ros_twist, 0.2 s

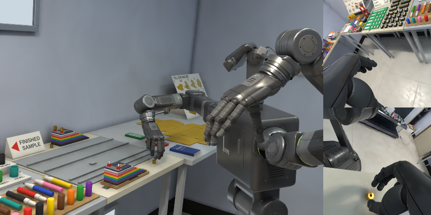R 263 -337 37, 0 0 -100, -21 98 0, 26, tips 15 27 124, 23 67 125, 6 68 125, -10 40 66, -21 39 59. L 380 493 355, 0 0 -100, -100 0 0, 96, tips 15 12 123, 21 -106 124, 4 -106 125, -13 -107 122, -28 -104 102. Base. Camera 788 1195 556, -32 -93 -19, -95 31 10

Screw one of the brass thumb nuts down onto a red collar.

right_twist: {linear: {x: 0.003, y: 0.004, z: 0.000}, angular: {x: 0.00, y: 0.00, z: 0.00}}
right_gripper: {position: 0.026}
right_thumb: {thumb_x: 0.000, thumb_y: 0.000, thumb_z: 0.000}
right_index: {index_x: 0.000, index_y: 0.000, index_z: 0.000}
right_middle: {middle_x: 0.000, middle_y: 0.000, middle_z: 0.000}
right_ring: {ring_x: 0.000, ring_y: 0.000, ring_z: 0.000}
right_little: {little_x: 0.000, little_y: 0.000, little_z: 0.000}
left_twist: {linear: {x: 0.000, y: 0.000, z: 0.000}, angular: {x: 0.00, y: 0.00, z: 0.00}}
left_gripper: {position: 0.096}
left_thumb: {thumb_x: 0.000, thumb_y: 0.000, thumb_z: 0.000}
left_index: {index_x: 0.000, index_y: 0.000, index_z: 0.000}
left_middle: {middle_x: 0.000, middle_y: 0.000, middle_z: 0.000}
left_ring: {ring_x: 0.000, ring_y: 0.000, ring_z: 0.000}
left_little: {little_x: 0.000, little_y: 0.000, little_z: 0.000}
cmd_vel: {linear: {x: 0.000, y: 0.000}, angular: {z: 0.00}}
